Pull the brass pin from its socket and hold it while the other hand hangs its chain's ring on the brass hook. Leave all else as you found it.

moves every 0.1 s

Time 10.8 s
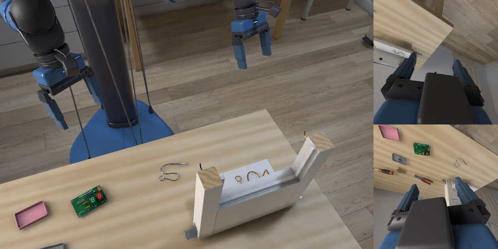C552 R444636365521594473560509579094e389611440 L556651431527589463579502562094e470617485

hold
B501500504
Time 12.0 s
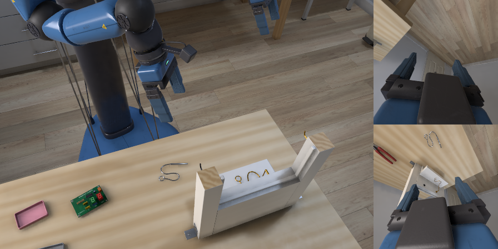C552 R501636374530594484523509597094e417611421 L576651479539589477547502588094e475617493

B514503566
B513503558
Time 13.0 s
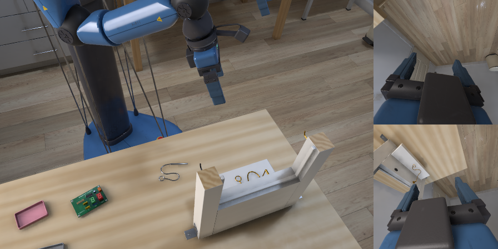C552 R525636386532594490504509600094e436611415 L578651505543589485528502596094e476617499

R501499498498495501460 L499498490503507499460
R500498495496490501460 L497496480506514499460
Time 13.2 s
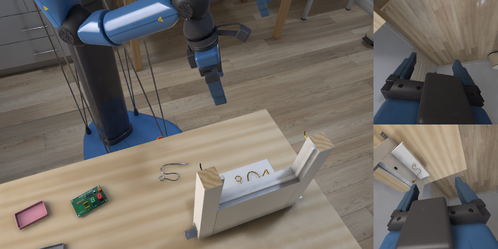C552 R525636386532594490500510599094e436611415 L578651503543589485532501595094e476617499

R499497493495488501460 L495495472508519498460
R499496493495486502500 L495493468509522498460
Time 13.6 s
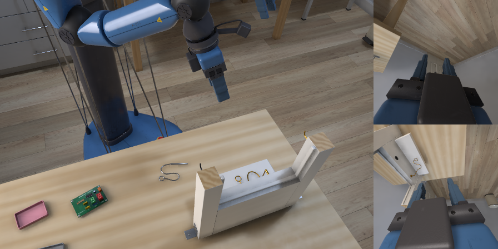C552 R525634383532594490479517596058e437610414 L576648490541590484560487579041e475617500

R500497493494485502473 L495494468509523497500
R500497493494485502500 L495494467509523497500
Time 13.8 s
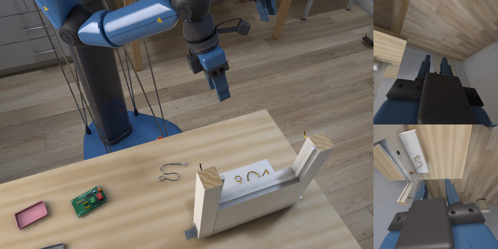C552 R525634381532594489465522591038e438610414 L574647481540590483575479563028e475617501

R499498492494485502500 L495494467508523497500
R499498492494485502500 L495495467508524498500
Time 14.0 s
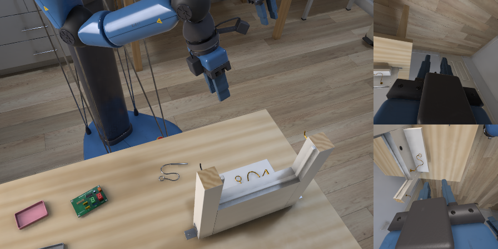C552 R525633379532594488454526585031e438610413 L573646474539590482584473547028e476617502

R500497493495484502500 L495495467508524498500
R500497493495484502500 L495495467508523497500
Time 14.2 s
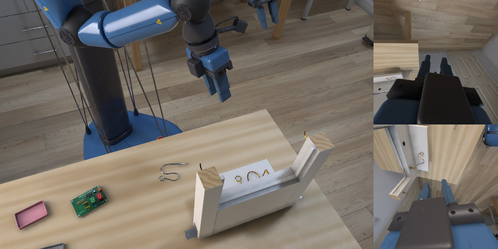C552 R525633378532594489444528578031e438610412 L572644467537591481591469529028e478617502

R500498492494485502500 L495496467507523497500
R500499493494485502500 L495496467507524497500
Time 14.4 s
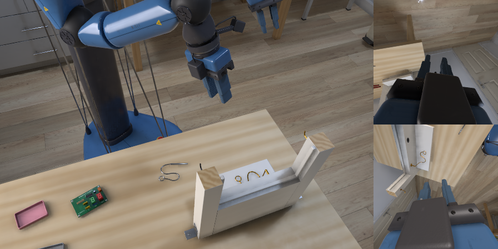C552 R525633376531594488435531569031e439609412 L571644459536591480593466510028e480617501

R500499493494485502500 L495495468507524496500
R499499493494485502500 L494495468507523496500
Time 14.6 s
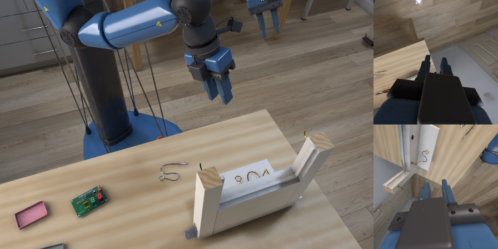C552 R525632375531594488429532562031e439609411 L570643454535591479593463496028e483617500

R499499493494485503500 L495496467507523497500
R500499493495484503500 L495496467507524497500
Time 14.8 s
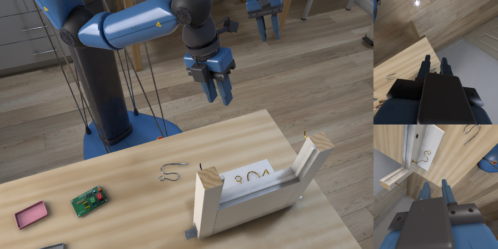C552 R525632373531594487421533552031e440609411 L569642447534592478590462478028e486617499

R500499492495484502500 L495496467507524496500
R500499492494485502500 L495497467507524496500
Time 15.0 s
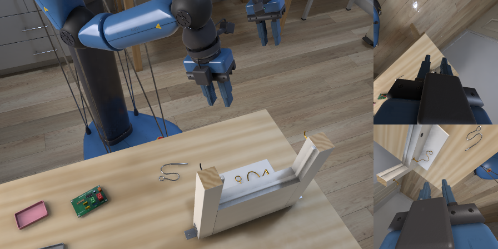C552 R525632371531594487414533538031e440609410 L568641438532592477580461455028e489617496

R500499493494485502500 L495497468507523496500
R500500493494485502500 L495496468506523496500
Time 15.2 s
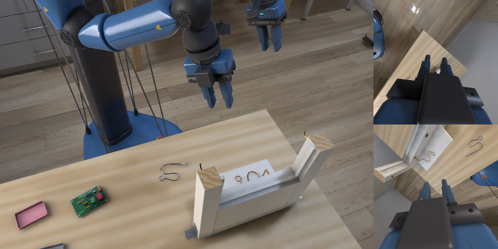C552 R525632370531594486410534529031e440608409 L567641432531592477573461443028e492616493

R499500493495485503500 L494497467506524496500
R499500493495485503500 L494498467506524496500
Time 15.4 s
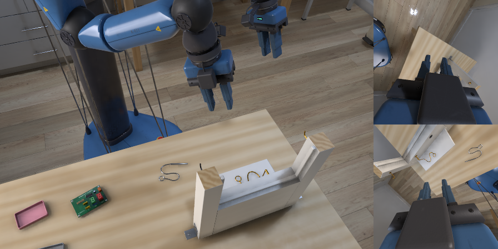C552 R525632368530594486406532514031e441608409 L565640423530592476556463426028e494616490

R499501493494484502500 L495498467506524495500
R500501493494484502500 L495497468506524495500
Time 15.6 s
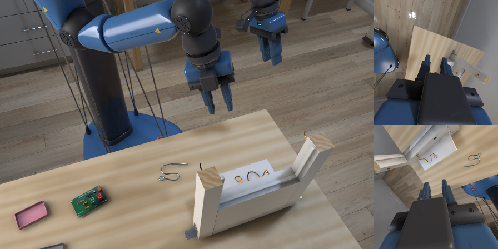C552 R524633366531594486405531500031e441608408 L564640416529592475540465415028e496615486

R500501493495485503500 L495497468506524496500
R500501493495485503500 L495498468505523496500
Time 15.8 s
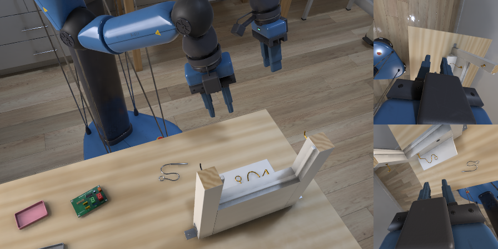C552 R525633365530594486405528488031e441608407 L563639409527593474523468408028e499614482

R499502493494485503500 L495499467505523495500
R499501492494485502500 L495499467505524495500
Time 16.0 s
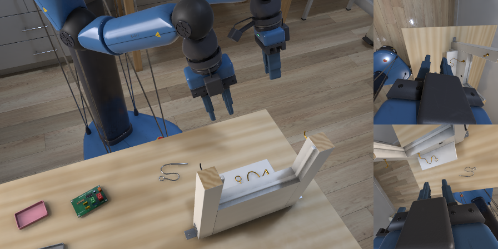C552 R524633363530594485406526476031e441607407 L562639401526593473504471404028e501612478

R500501492494485502500 L495498467505524495500
R500502493495485503500 L494498468505524495500
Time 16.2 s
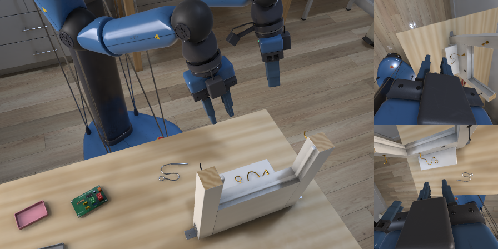C552 R524634361530594484409523464031e441607406 L561639394524593473486475404028e503611473

R499502494495484503500 L494499468505524494500
R499503493494484503500 L495500467504524494500
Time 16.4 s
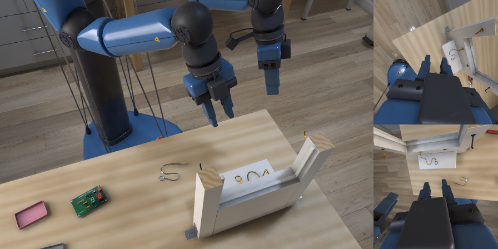C552 R524634360530594485413520455031e441607406 L560639389524593472472479406028e504609469

R499503493494485503500 L495500467504524495500
R500502493495485503500 L495499468504523495500
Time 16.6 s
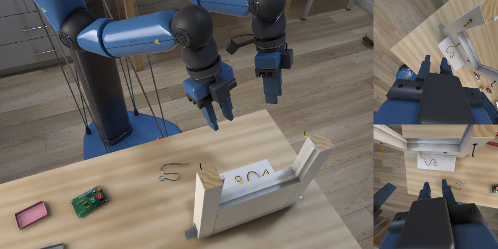C552 R524635358529594484420515442031e442607405 L559639380522593471450485415028e506606464

R500503493495485503500 L495499468504523494500
R499504493495485503500 L495500468504524494500
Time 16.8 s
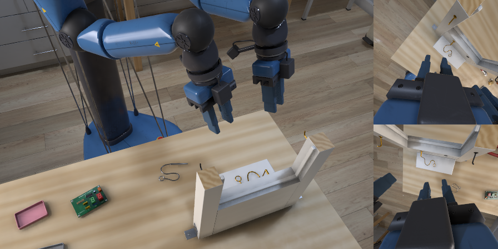C552 R524636357529594483427511432031e442607404 L558639372521593470435490425028e507604459

R499504493495485503500 L494500467504524494500
R500503493494484502500 L494500467504524494500
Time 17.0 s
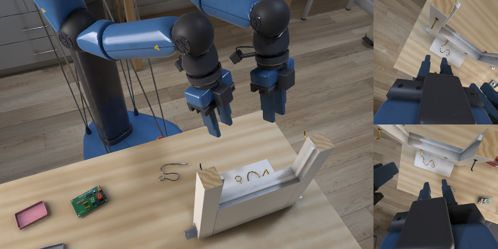C552 R524637355529594483435506424031e442606404 L556639365519593469422496438028e508600454

R500503493494485502500 L495500469503523494500
R499504494495487503500 L495500472503521494500
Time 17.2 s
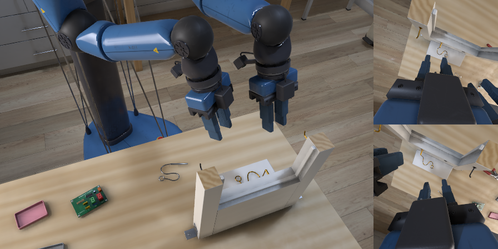C552 R524638353529594482444502417031e442606404 L555640358518593469412501452028e509596449

R499503495496489502500 L496500478502517495500
R500501497497492501500 L497500484501512497500
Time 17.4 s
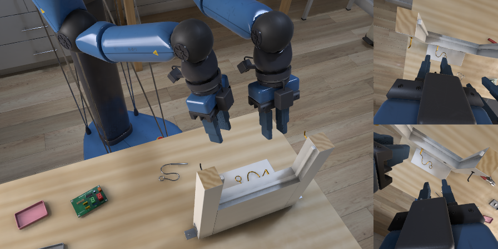C552 R524638352529594482451499413031e442606403 L555640354518593468407505463028e510593445

R500500499499496501500 L498500492500506499500
L500499498500502499500
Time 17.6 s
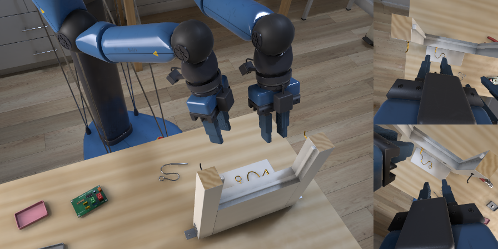C552 R524638352529594483453498412031e442606403 L554640352517593468406505466028e510592443

hold
hold
hold
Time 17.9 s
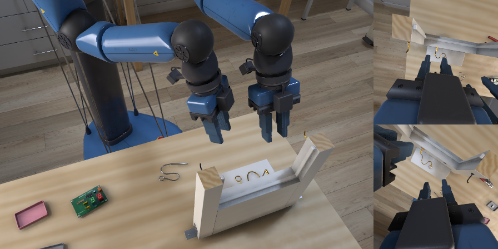C552 R524638352529594482453498412031e442606403 L554640352518593468406506466028e510592443

hold
R500502500 L500502500
R500508500e500508500 L500507500e500507500
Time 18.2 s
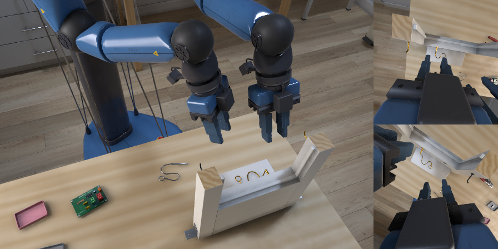C552 R524639352529594482453498412031e442606403 L554640352518593468406506466028e510592443

R500515500e500517500 L500515500e500516500
R500521500e500522500 L500522500e500522500
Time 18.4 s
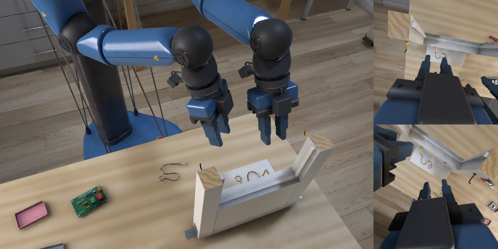C552 R524642352529594482453498412031e442610403 L554644352518593468406506466028e510595443

R500525500e499522501 L500526500e500522500
R500525500e499521501 L500525500e500521500
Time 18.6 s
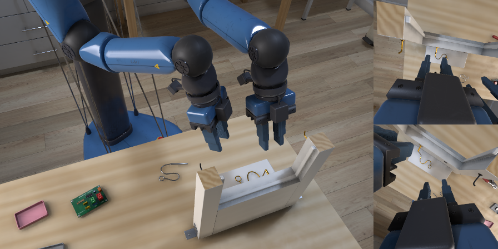C552 R524648352529594482453498412031e442614403 L554649352518593468406506466028e510600443

R500521500e500520500 L499521500e500520500
R500519500e500520500 L499518500e500520500
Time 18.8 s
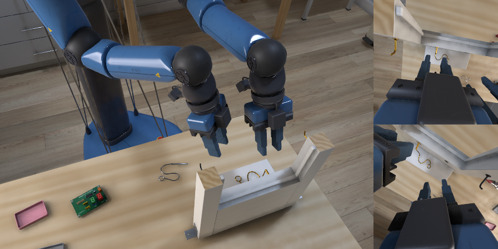C552 R524653352529594483453498412031e442619403 L554654352518593468406506466028e510604443

R499520501e500521500 L500519501e500520500
R499520501e500521500 L500520501e500520500
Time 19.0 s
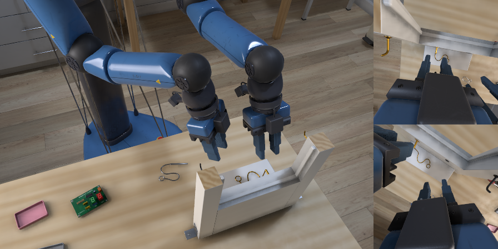C552 R524656352529594482453498412031e442623403 L554657352518593468406506466028e510609443

R500517500e500520500 L500518500e500520500
R500512500e502519499 L500513500e500519499
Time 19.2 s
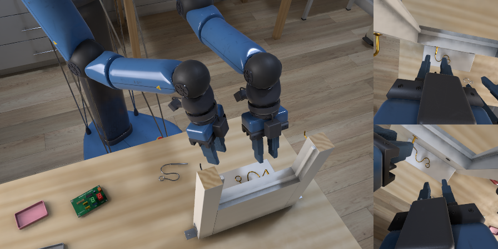C552 R524661352529594482453498412031e442628403 L554663352518593468406506466028e510613444

R500505500
hold
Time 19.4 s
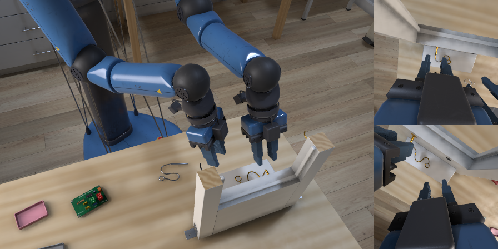C552 R524663352529594483453498412031e442631403 L554664352518593468406506466028e510616443

hold
hold
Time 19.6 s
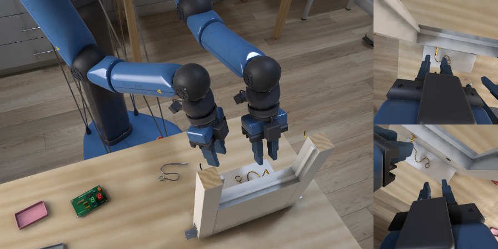C552 R524663352529594482453498412031e442630403 L554664352518593468406506466028e510616443

hold
L501510496
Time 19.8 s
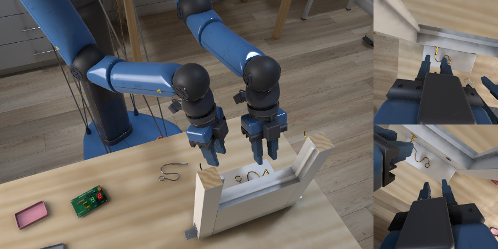C552 R524663352529594482453498412031e442630403 L554664352518593468406506466028e510616443

L503520492501500500500
L503519492
